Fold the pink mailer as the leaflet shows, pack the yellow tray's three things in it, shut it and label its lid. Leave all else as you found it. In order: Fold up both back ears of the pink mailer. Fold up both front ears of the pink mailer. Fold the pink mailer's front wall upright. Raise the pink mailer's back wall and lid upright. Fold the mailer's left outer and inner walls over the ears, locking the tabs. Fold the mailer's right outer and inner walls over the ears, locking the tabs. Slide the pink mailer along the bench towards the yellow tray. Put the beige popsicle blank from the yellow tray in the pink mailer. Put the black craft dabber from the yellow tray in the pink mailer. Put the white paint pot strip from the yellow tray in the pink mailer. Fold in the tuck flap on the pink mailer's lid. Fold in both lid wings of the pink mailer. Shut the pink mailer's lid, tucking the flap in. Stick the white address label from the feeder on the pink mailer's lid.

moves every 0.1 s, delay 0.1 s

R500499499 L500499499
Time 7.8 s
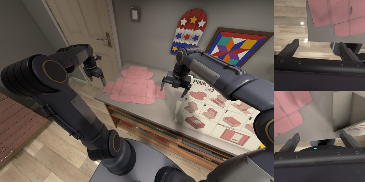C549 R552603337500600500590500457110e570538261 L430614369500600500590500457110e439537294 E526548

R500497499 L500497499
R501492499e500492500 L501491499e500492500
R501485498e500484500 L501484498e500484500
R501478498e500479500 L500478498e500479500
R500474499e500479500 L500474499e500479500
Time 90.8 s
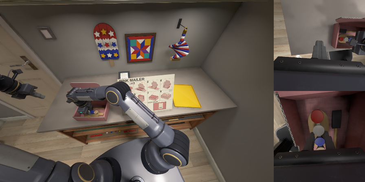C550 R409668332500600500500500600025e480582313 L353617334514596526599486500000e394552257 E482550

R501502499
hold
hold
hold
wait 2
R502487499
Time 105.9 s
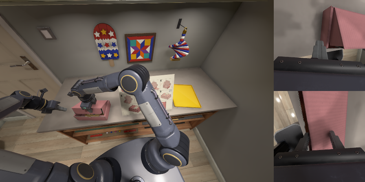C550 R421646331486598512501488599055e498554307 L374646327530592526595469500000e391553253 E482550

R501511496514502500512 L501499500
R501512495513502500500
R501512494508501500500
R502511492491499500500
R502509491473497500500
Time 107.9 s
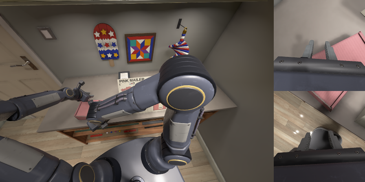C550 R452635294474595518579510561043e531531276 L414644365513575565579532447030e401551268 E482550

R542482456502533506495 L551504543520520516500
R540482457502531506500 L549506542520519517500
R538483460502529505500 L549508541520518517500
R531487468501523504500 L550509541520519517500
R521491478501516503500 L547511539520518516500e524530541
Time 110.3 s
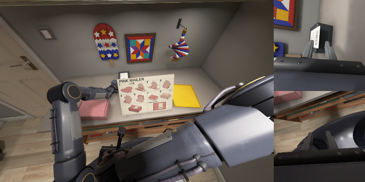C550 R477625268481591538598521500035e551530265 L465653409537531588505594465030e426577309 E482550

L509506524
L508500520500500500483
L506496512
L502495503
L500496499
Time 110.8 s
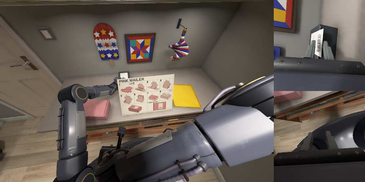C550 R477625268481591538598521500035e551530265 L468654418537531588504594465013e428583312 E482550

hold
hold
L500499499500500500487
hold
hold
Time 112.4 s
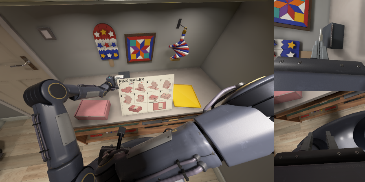C550 R476625268481591537598520500035e550530265 L456634396539524589503596473000e417559293 E482550

R473504537496499498500 L467494440504503500500
R466505547495500497500 L466497439504503501500
R463505551494500496500 L467502440504503500500
R462505554494499496500 L467506438504503500500
R462505555495499497500 L469511440504503500500
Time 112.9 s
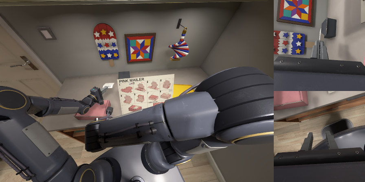C550 R460627291487595528599514499035e531530271 L438633363543519589501598479000e404553275 E482550

R462505554495499497500 L469514441503503500500
R462505555494499497500 L469516441503503500500
R462505554494500497500 L471516445503503500500
R462505554494500496500 L478513456503502500500
R462505554494499496500 L485509468
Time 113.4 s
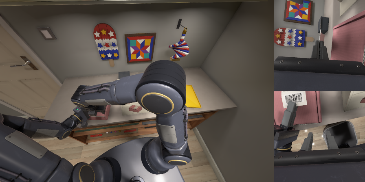C550 R439630321494598517600507499035e506541288 L422641334546514588500599484000e393557266 E482550

R464505552495499497500 L493504484501501500500
R466505549495500497500
R473503538496500498500 L501500499
R481502526498499499500
R491499513
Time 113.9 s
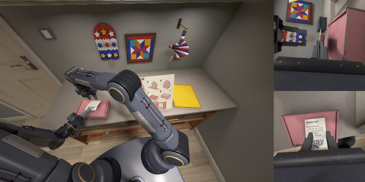C550 R421633346500600507600500499035e488561304 L420642327547513587500599486000e391558264 E482550

R498499504500500501500
hold
hold
hold
hold
R501498499
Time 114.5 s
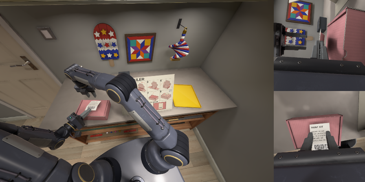C550 R419633348500600507600500500035e487563305 L420642327547513587500599486000e391558264 E482550

hold
L502500500
hold
hold
hold
R502509500 L501508498
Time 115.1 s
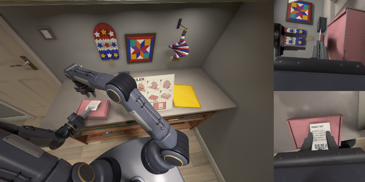C550 R419633348500600507600500500035e487563305 L420643328547513587500599486000e391558265 E482550

R502520501 L500518497
R501532502 L499522497
R501537502 L500520498
R502536501 L501511498
R502530500 L501503499500500500510
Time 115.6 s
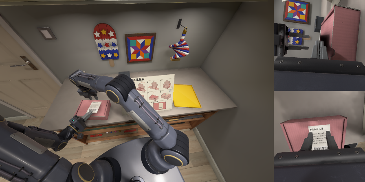C550 R420649349500600507600500500035e485567307 L419652327547512587500599486000e386567269 E482550

R502523499 L501499499500500500509
R501516500
R501508500 L501497500
L501496500500500501511
hold
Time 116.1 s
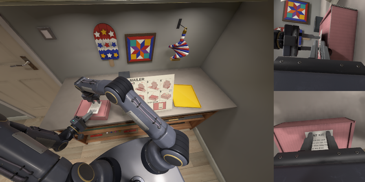C550 R419656349500600507600500500035e483570308 L419651327547512587500599486008e386566269 E482550

L500498497500500500500
L495494488
L488490476500500500513
L482486465
R501501499500500500500 L479484460500500500516
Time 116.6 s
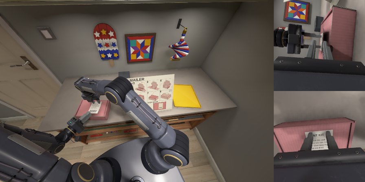C550 R419656349500600507600500500035e483570308 L416649320547513587500599486024e386562262 E482550

R501495498497500500500 L482487464
R501489493494500500500 L487492473
R501489479492500500500 L494496485
R501494467490500501500
R501505473492500501500 L501499499
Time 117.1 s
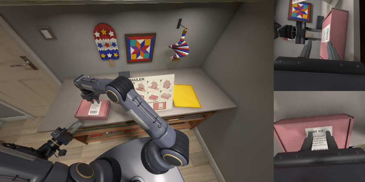C550 R419653343500600497600500500035e485568309 L408644306547513587500599485040e386558254 E482550

R501514488496500500500
R501512496500500500500
R501504499504500500500
R501503499510500500500
R501502499514500500500
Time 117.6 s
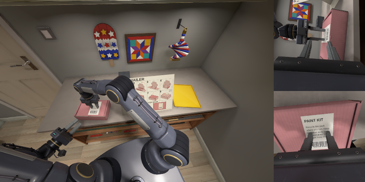C550 R419657338500600497600500499035e484567306 L408644306547513587500599486040e386559255 E482550

R501496497509500500500
R501490494502500500500
R501488485499500500500
R501493474498500500500
R501505478
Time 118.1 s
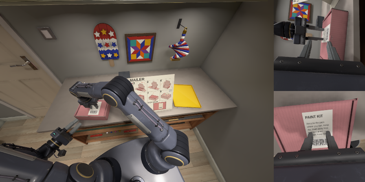C550 R420654333500600506600500500035e485562299 L408644306547513587500599486040e386558254 E482550

R501513489
R502512497
R501502499
R502490500
R505477499501500500525
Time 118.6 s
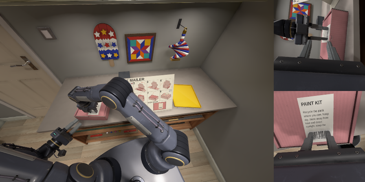C550 R420657329500600505600500499035e484562299 L408644306547513587500599486040e386559255 E482550

R516463499
R529458497501500500500
R538456497
R539460497
R531470498
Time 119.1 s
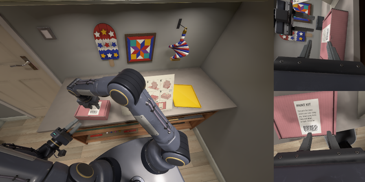C550 R434635328500600507600500499060e500546295 L408644306547513587500599486040e386559255 E482550

R523478498
R512489498
hold
hold
hold
